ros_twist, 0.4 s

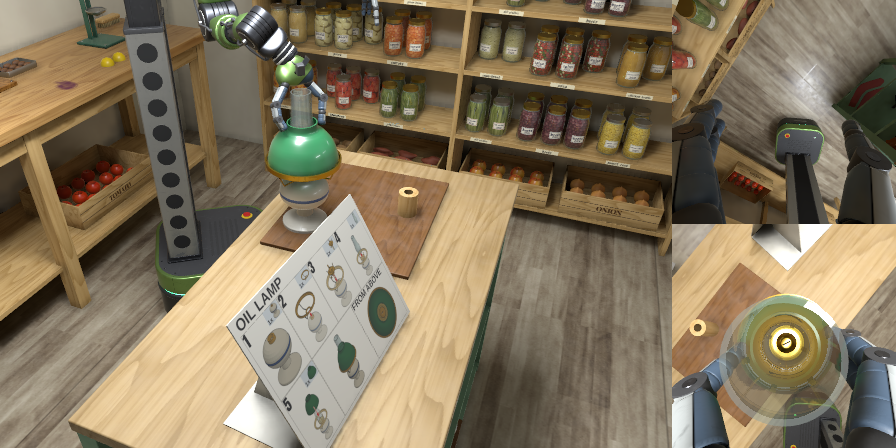R 260 -756 297, 5 -45 -89, -99 -14 1, 80, tips 0 -49 145, 12 49 147, -12 49 147. L 718 220 256, 4 0 -100, 0 -100 0, 126, tips 0 75 145, 12 -74 147, -12 -74 147. Base. Camera 43 -2011 886, 19 80 -57, 97 -23 0

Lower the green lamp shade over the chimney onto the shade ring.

right_twist: {linear: {x: -0.017, y: 0.061, z: 0.080}, angular: {x: -0.06, y: -0.03, z: 0.03}}
right_gripper: {position: 0.100}
right_thumb: {thumb_x: 0.000, thumb_y: -0.009, thumb_z: 0.000}
right_index: {index_x: 0.000, index_y: 0.008, index_z: 0.000}
right_middle: {middle_x: 0.000, middle_y: 0.008, middle_z: 0.000}
left_twist: {linear: {x: 0.000, y: -0.001, z: 0.000}, angular: {x: 0.00, y: 0.00, z: 0.00}}
left_gripper: {position: 0.126}
left_thumb: {thumb_x: 0.000, thumb_y: 0.000, thumb_z: 0.000}
left_index: {index_x: 0.000, index_y: 0.000, index_z: 0.000}
left_middle: {middle_x: 0.000, middle_y: 0.000, middle_z: 0.000}
cmd_vel: {linear: {x: 0.000, y: 0.000}, angular: {z: 0.000}}
